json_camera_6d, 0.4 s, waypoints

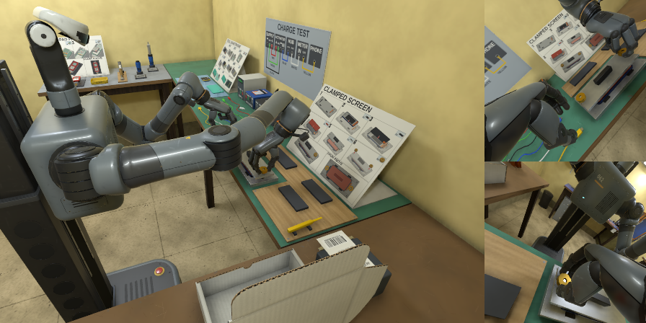R 76 25 948, -1 84 54, -98 10 -17, 19, tips 16 29 123, 25 65 125, 6 65 124, -14 43 56. L -77 -134 1108, 9 83 55, -99 15 -7, 40, tips 17 -18 123, 26 -75 125, 6 -75 124, -13 -41 67. Base. Camera 1398, 0 -84 -55
{"right": {"position": [0.076, 0.025, 0.948], "rotation": [0.193, 0.531, -0.825, -0.981, 0.097, -0.167], "gripper": 0.019, "thumb": [0.016, 0.029, 0.123], "index": [0.025, 0.065, 0.125], "middle": [0.006, 0.065, 0.124], "ring": [-0.014, 0.043, 0.056]}, "left": {"position": [-0.077, -0.134, 1.108], "rotation": [0.141, 0.536, -0.832, -0.986, 0.154, -0.068], "gripper": 0.040, "thumb": [0.017, -0.018, 0.123], "index": [0.026, -0.075, 0.125], "middle": [0.006, -0.075, 0.124], "ring": [-0.013, -0.041, 0.067]}, "base": [0.000, 0.000, 0.000]}

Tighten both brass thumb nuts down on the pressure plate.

{"right": {"position": [0.076, 0.027, 0.949], "rotation": [0.193, 0.531, -0.825, -0.981, 0.098, -0.167], "gripper": 0.004, "thumb": [0.022, 0.066, 0.106], "index": [0.023, 0.043, 0.116], "middle": [0.006, 0.047, 0.116], "ring": [-0.013, 0.043, 0.056]}, "left": {"position": [-0.054, -0.112, 1.089], "rotation": [0.576, 0.446, -0.685, -0.818, 0.320, -0.479], "gripper": 0.040, "thumb": [0.017, -0.018, 0.123], "index": [0.026, -0.075, 0.124], "middle": [0.006, -0.075, 0.124], "ring": [-0.013, -0.041, 0.067]}, "base": [0.000, 0.000, 0.000]}
